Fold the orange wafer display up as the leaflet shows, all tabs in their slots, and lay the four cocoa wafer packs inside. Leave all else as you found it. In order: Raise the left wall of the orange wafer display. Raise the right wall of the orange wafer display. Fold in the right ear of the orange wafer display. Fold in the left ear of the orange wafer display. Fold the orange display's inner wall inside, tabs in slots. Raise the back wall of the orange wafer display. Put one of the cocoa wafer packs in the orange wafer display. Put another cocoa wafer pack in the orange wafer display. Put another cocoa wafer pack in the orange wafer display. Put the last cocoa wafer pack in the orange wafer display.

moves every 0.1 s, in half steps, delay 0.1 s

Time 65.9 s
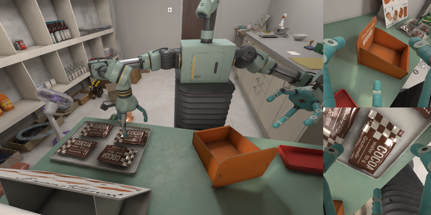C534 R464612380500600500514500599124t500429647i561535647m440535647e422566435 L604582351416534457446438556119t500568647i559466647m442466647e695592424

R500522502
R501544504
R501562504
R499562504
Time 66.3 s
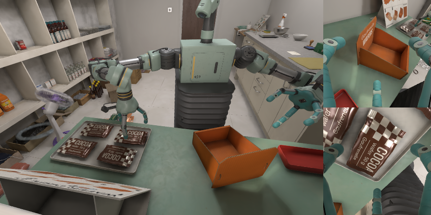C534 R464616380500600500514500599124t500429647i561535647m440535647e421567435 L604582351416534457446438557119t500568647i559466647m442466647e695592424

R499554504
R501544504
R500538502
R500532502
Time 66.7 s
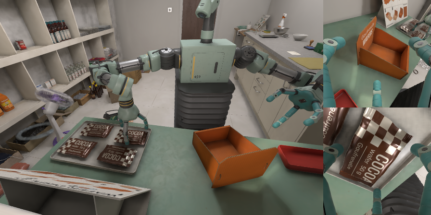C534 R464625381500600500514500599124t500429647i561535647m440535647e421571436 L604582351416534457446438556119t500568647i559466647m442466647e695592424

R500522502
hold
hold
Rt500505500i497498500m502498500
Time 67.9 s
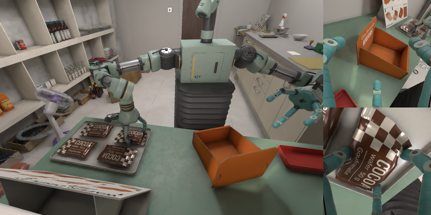C534 R464629381500600500514500599089t500444647i544525647m456526647e421572437 L604582351416534457446438557119t500568647i559466647m442466647e695592424

Rt500509500i496497500m504497500
Rt500499500i498499500m501499500
Rt500502500i492495499m507495499
Rt500506499i488493498m512492498 L500498502
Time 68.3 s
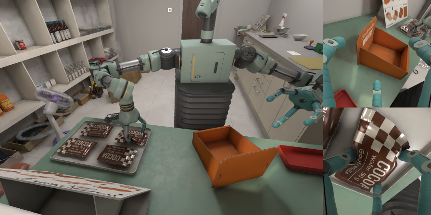C534 R464629381500600500514500599081t500449647i541524647m459524647e421572437 L604582351416534457446438557119t500568647i559466647m442466647e695592424

Rt500510499i486492498m514491497
Rt500510499i488493498m512493498
Rt500510499i490494498m510494498
R500498502t500507499i494496499m506497499
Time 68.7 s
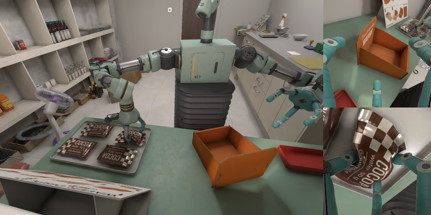C534 R464629381500600500514500599057t500457646i529517645m471517645e421572437 L604582351416534457446438557119t500568647i559466647m442466647e695592424

Rt500505500i497497500m503498500
hold
Rt500502501i499499501m501499501
Rt500502500
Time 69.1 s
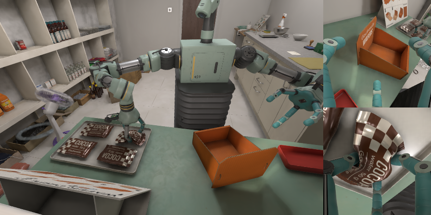C534 R464629381500600500514500599055t500459647i529517646m471517646e421572437 L604582351416534457446438557119t500568647i559466647m442466647e695592424

Ri499499500m501499500
Rt500501500i500499500m500499500
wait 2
R502480500m501500500
R506458497i499500500
R518422487
R535394475i499499500
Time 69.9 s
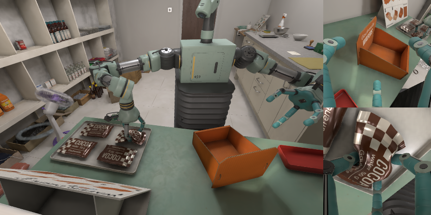C534 R464626380500600500514500599057t500458647i529518646m471517647e421572436 L604582351416534457446438556119t500568647i559466647m442466647e695592424

R559386460498496500500
R581396445496490501500
R602422432494486501500
R613446422492484501500
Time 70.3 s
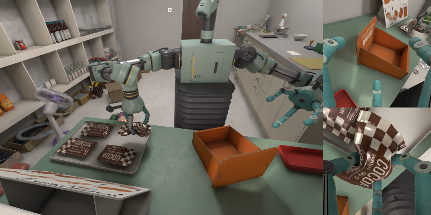C534 R473609374500600499511501599057t500458647i530518647m471517647e425567427 L604582351416534457446438557119t500568647i559466647m442466647e695592424

R620462417492484499500
R620468415490484499500
R622470415490484499500
R622470415490484499500
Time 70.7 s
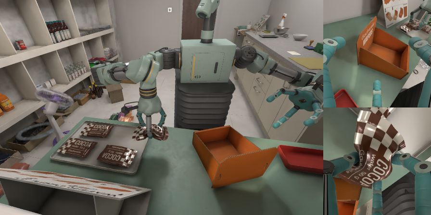C534 R492603360501600495503505600057t500458647i530518647m471518647e437563408 L604582350416534457446438556119t500568647i559466647m442466647e695592424

R622472417492484499500
R622472419492484499500
R628476432492484499500e614490420
R636480449490482499500
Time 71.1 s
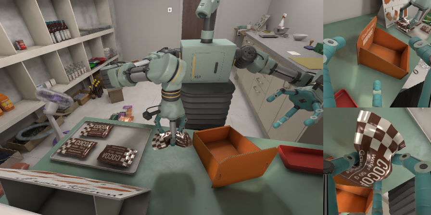C534 R511599347501600491494509599057t500458647i530518647m471518647e453559393 L604582351416534457446438556119t500568647i559466647m442466647e695592424

R644486472490482499500
R648492492490482499500
R650494504490484499500
R650500508492486499500
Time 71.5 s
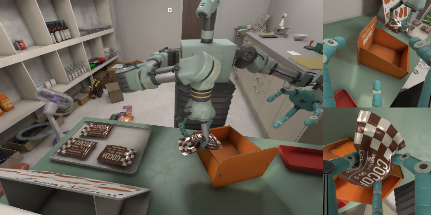C534 R534597341502599486484514598057t500458647i530518647m471518647e471558383 L605582351416534457446438556119t500568647i559466647m442466647e695592424

R644514507494490499500
R632536502
R594574495498496498500e582560479
R557606490e551574489
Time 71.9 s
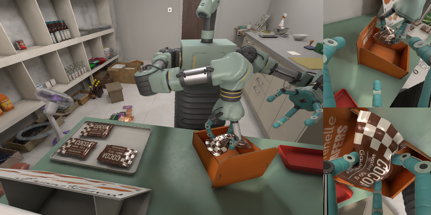C534 R557600342503599484479516596057t500458647i530518647m471518647e489558377 L605582351416534457446438556119t500568647i559466647m442466647e695592424

R523618489e520580497
R507610489e508570501
R501594494
R501580496
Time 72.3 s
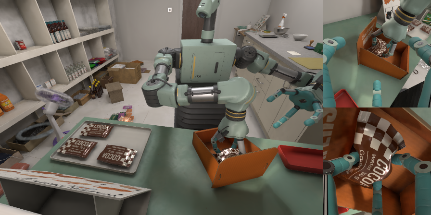C534 R562618340504599484479517596057t500458647i530518647m471518647e495569375 L604582350416534457446438557119t500568647i559466647m442466647e695592424

R500552500t500498500i503501500m496502500
R500528500t500492500i511506501m488506501
Rt500488500i516509500m483509500
Rt500490499i515508499
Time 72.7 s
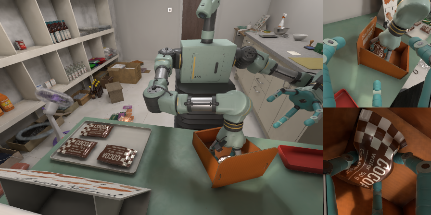C534 R562627339504599483478517596071t500453647i536521647m464521647e495576376 L605582351416534457446438556119t500568647i559466647m442466647e695592424

Ri509505499
Rt500498500
Ri501500500
hold
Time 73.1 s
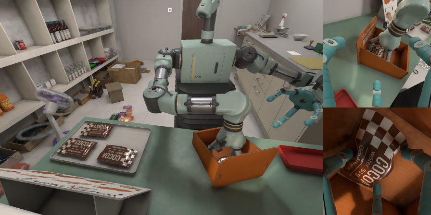C534 R562627339504599483478517596092t500445647i547527647m454527647e495577376 L605582351416534457446438557119t500568647i559466647m442466647e695592424

hold
hold
hold
R496496503
R496496501
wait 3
R497482505
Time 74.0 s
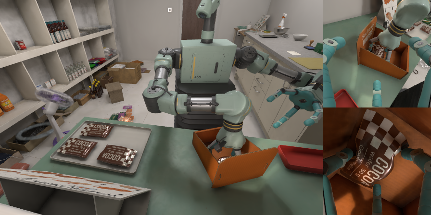C534 R562627339504599483478517596093t500445647i547527647m453527647e495577376 L605582351416534457446438557119t500568647i559466647m442466647e695592424

R497464506
R495436511
R496414515t500499500i501501500m498501500
R493390519
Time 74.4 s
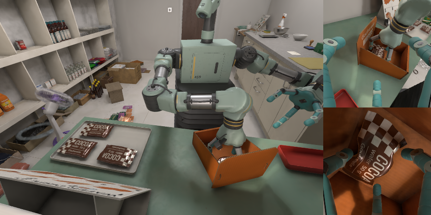C534 R562623339504598483478517596093t500445647i547527647m453527647e494574376 L605582351416534457446438557119t500568647i559466647m442466647e695592424

R486376518t500497500i502502500m497502500
R457384512i502501500
R423406500t500497500i503502500m497502500
R389440489502504500500m498501500e418470521
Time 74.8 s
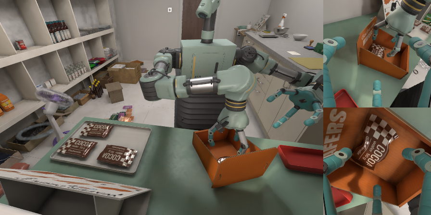C534 R559604342504598483478518596098t500442647i549529647m451529647e490559376 L605582351416534457446438557119t500568647i559466647m442466647e695592424

R370468479502506500500t500498500i503501500m497501500
R362490478504512499500t500498500i502501500m498501500
R358498481506516501500t500497500i503501500m498501500
R358502495508520501500i502501500m498501500
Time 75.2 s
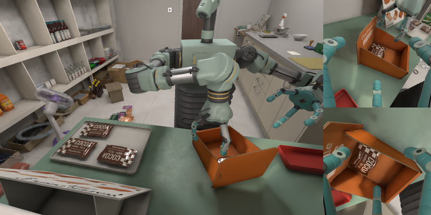C534 R542598339504599484481517597103t500440647i552530647m448530647e478557380 L604582351416534457446438557119t500568647i559466647m442466647e695592424

R358504507508522501500t500497500i503502500m497502500
R358508521508522501500i502501500
R357510530508524501500t500497500i502502500m498502500
R357512534508524501500
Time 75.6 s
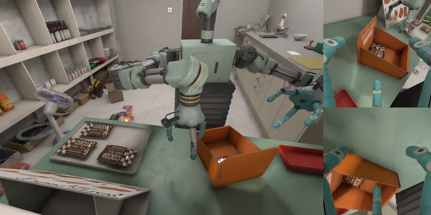C534 R517599339502599488493512599110t500437647i555531647m445532647e459558389 L605582351416534457446438557119t500568647i559466647m442466647e695592424

R359512535508524499500t500497500i502502500m498501500
R359512535508522499500i502501500m498501500
R359512535508522499500t500498500i503501500m497501500e426510567
R359512535510522501500e433510568
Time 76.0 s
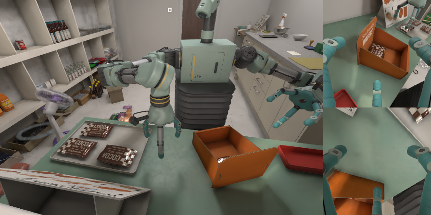C534 R494602344501600492506508600115t500434647i557533647m443533647e445559400 L604582351416534457446438557119t500568647i559466647m442466647e695592424

R361512535510522501500t500498500i503501500m497501500e438510567
R361516535508522501500
R363524535508522501500t500497500i503502500m497502500
R367540534506520501500
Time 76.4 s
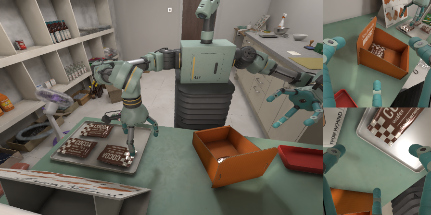C534 R475604349501600497517503599120t500432647i559534647m441534647e437560408 L604582351416534457446438557119t500568647i559466647m442466647e695592424

R379550533506514501500
R414542524
R452524515502504500500
R483508506500502500500
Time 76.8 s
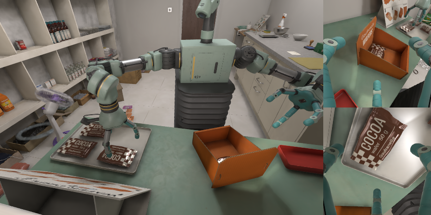C534 R455611353500600500525500597125t500430647i561535647m439535647e430563418 L604582351416534457446438557119t500568647i559466647m442466647e695592424

hold
hold
hold
hold
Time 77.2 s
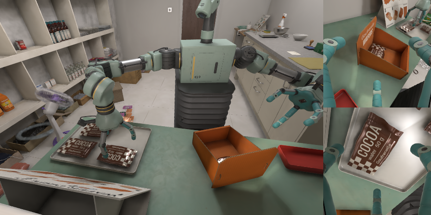C534 R453612354500600500526500596125t500430647i561535647m439535647e429563419 L604582351416534457446438556119t500568647i559466647m442466647e695592424

hold
R502498502
hold
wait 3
R501520504
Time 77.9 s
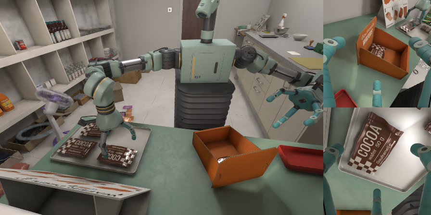C534 R453612354500600500526500596125t500430647i561535647m439535647e429563419 L604582351416534457446438557119t500568647i559466647m442466647e695592424

R501542504
R501560506
R501562506
R501554504
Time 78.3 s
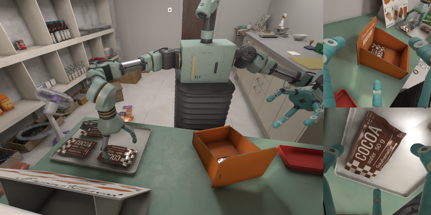C534 R453620354500600500526500596125t500430647i561535647m439535647e429567420 L604582351416534457446438556119t500568647i559466647m442466647e695592424

R501544504
R500536502
R500532502
R500522502
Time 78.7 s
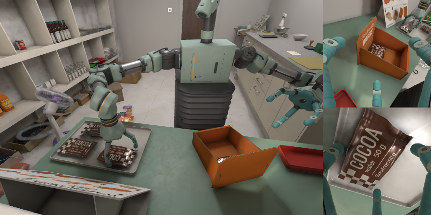C534 R453626354500600500526500596125t500430647i561535647m439535647e428570420 L604582351416534457446438557119t500568647i559466647m442466647e695592424

hold
hold
Rt500505500i497498500m503499500
Rt500513500i491495500m509495500
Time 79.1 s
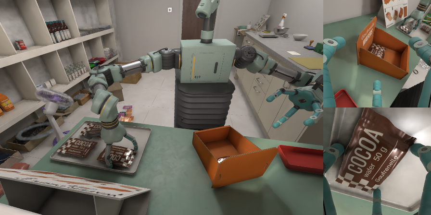C534 R453629354500600500526500596125t500430647i561535647m439535647e428571420 L604582351416534457446438557119t500568647i559466647m442466647e695592424

Ri491495500m509495500
Ri491495500m509494500
Rt500504500i491494500m509494500
Rt500504500i490494500m510494500
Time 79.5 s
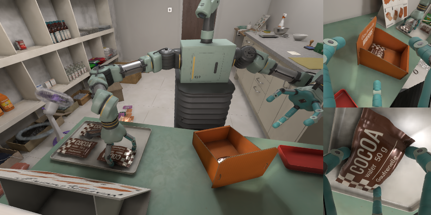C534 R453629354500600500526500596100t500441647i550529647m450529647e428571420 L604582351416534457446438557119t500568647i559466647m442466647e695592424

Rt500506500i490494500m510494500
Rt500508500i490494500m510494500
Rt500509500i496498500m504498500
Rt500508500i496498500m504498500
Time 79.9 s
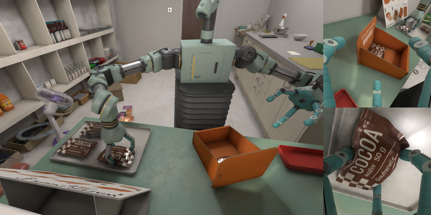C534 R453629354500600500526500596085t500447647i543525647m458525647e428571420 L604582351416534457446438557119t500568647i559466647m442466647e695592424

Rt500508500i496498500m504498500
Rt500504500
Rt500505500
Rt500503499i496497499m504497499
Rt500507498i491495498m509494498
Rt500510498i487492497m513492497
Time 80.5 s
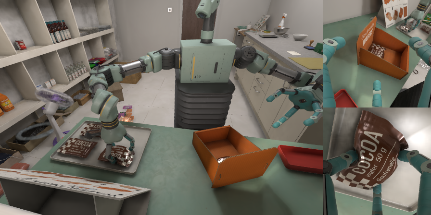C534 R453629354500600500526500596077t500454647i540523647m460523647e429571420 L604582351416534457446438557119t500568647i559466647m442466647e695592424

Rt500510499i488493498m512493498
Rt500509499
Ri495497500m505497500
Rt500504500
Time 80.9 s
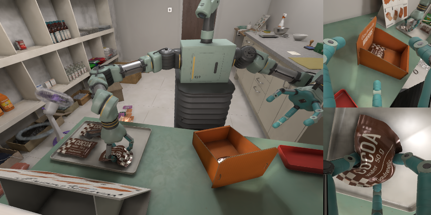C534 R453629354500600500526500596058t500461646i532518645m469518645e428571420 L604582351416534457446438557119t500568647i559466647m442466647e695592424

Ri498499500m502499500
Ri499499500m501499500
Rt500502500
hold
Rt500501500i499500500m501500500
hold
Rm501500500
Ri499499500m501499500
R500496502
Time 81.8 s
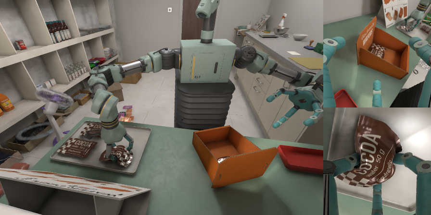C534 R453629354500600500526500596059t500462646i532519646m468519646e428571420 L604582351416534457446438557119t500568647i559466647m442466647e695592424

R502482502t500501500i500499500m501499500
R506460501
R522424499
R544394496500498500500
R572386492502494500500
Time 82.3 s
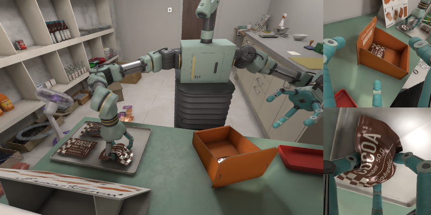C534 R454624354500600500526500596060t500462647i533519646m467519647e429569420 L604582351416534457446438556119t500568647i559466647m442466647e695592424

R595394489504488501500
R617420484506482501500
R631442482508478501500
R641458481508478499500
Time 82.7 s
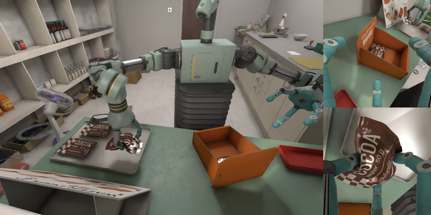C534 R467608353500600502522498598060t500462647i533519646m467519647e434561412 L604582351416534457446438557119t500568647i559466647m442466647e695592424

R645466482510478499500
R645468482508478499500
R645470482508478499500
R645470482508478499500
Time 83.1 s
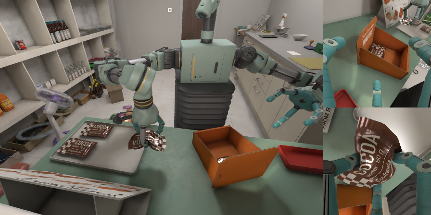C534 R492602349499600507508493599060t500462647i533519646m467519647e449555396 L604582350416534457446438556119t500568647i559466647m442466647e695592424

R645472486508478499500e613480424
R647478494508478499500e616488430
R648482502508478499500e617494438
R647490512508478499500
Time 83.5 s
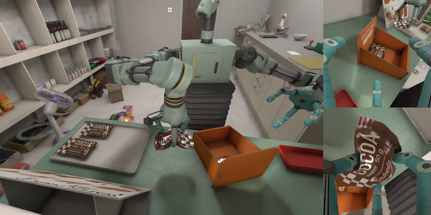C534 R512598347498599511497489599060t500462647i533519646m467519647e462553387 L604582351416534457446438556119t500568647i559466647m442466647e695592424

R648494518508478499500
R646496520508478499500
R646500522506480499500
R637516526504484499500
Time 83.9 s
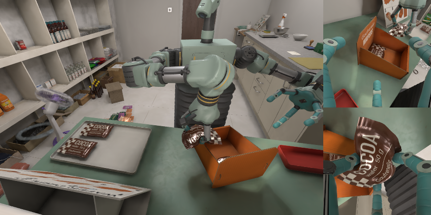C534 R536597349497599516485484598060t500462647i533519646m467519647e481552379 L605582351416534457446438556119t500568647i559466647m442466647e695592424

R621540530
R582576535
R543606536500500498500e523596489
R511614535
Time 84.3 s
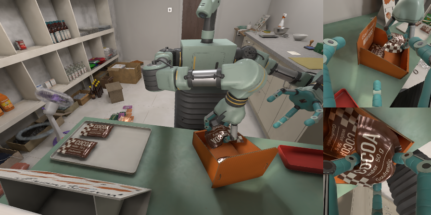C534 R556602353495598517479482596060t500462647i533519646m467519647e497555376 L605582351416534457446438557119t500568647i559466647m442466647e695592424

R500606528
R495590521
R496574515m501499500
R497550510t500497500i502502500m497501500
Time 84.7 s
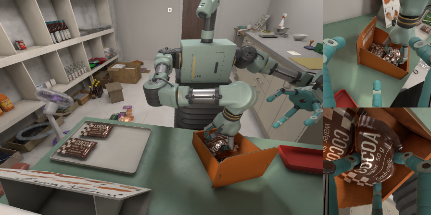C534 R558620357496598517479482596060t500462647i533519646m467519647e496570375 L604582351416534457446438557119t500568647i559466647m442466647e695592424

R497526506t500490500i509505500m491505500
Rt500485500i513508500m487507500
Rt500487500m489507500
Rt500493500m493504500
